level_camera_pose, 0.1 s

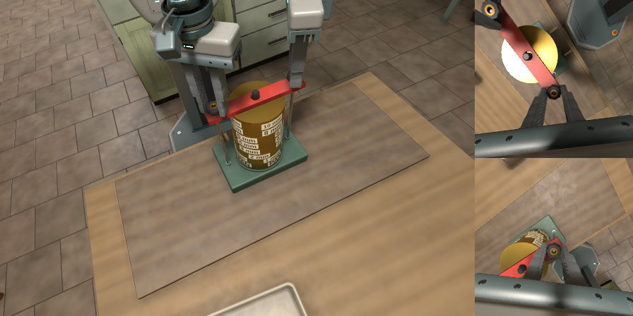R -85 371 355, 0 100 0, -95 0 32, 31. L 83 372 430, 0 100 0, 5 0 100, 31. Base. Camera 644, -9 84 53, 99 10 0
R479593339500600500405500532031 L521593358500600500505500600031 B500500500

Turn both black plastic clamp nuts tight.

R479593339499600500437500578026 L520593358500600500559500581026
